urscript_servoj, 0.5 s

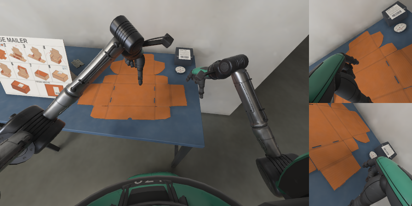R joints 16 28 -6 112 33 -83 -1, 495 -236 116, -2 -1 -100, 95 31 -2, 72, tips 15 -12 123, 15 106 124, 6 44 74, -10 40 66, -21 39 60. L joints 54 16 -49 105 21 -102 52, 511 15 214, -1 0 -100, -100 -1 1, 72, tips 15 12 123, 16 -105 124, 6 -44 74, -10 -40 66, -21 -39 60. Torso joints 304. Base. Head -5 50. Camera 104 -8 550, 59 -6 -81, -9 -100 1
servoj([0.2815, 0.4867, -0.1052, 1.9609, 0.5793, -1.4429, -0.0111]) # right
rq_move(64) # right
set_thumb([0.015, -0.012, 0.123]) # right
set_index([0.015, 0.106, 0.124]) # right
set_middle([0.006, 0.044, 0.074]) # right
set_ring([-0.010, 0.040, 0.066]) # right
set_little([-0.021, 0.039, 0.060]) # right
servoj([0.9405, 0.2843, -0.8585, 1.8372, 0.3658, -1.7717, 0.9159]) # left
rq_move(64) # left
set_thumb([0.015, 0.012, 0.123]) # left
set_index([0.016, -0.105, 0.124]) # left
set_middle([0.006, -0.044, 0.074]) # left
set_ring([-0.010, -0.040, 0.066]) # left
set_little([-0.021, -0.039, 0.060]) # left
set_torso([0.304])
set_base([0.000, 0.000, 0.0000])
set_head([-0.0878, 0.8740])

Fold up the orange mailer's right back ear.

servoj([0.5649, 0.3060, -0.3093, 1.4985, 0.4295, -1.3224, 0.0081]) # right
set_index([0.016, 0.106, 0.124]) # right
servoj([0.8353, 0.4456, -0.7516, 1.7205, 0.4201, -1.5584, 0.7826]) # left
set_index([0.016, -0.106, 0.124]) # left
set_torso([0.302])
set_head([-0.0856, 0.8739])
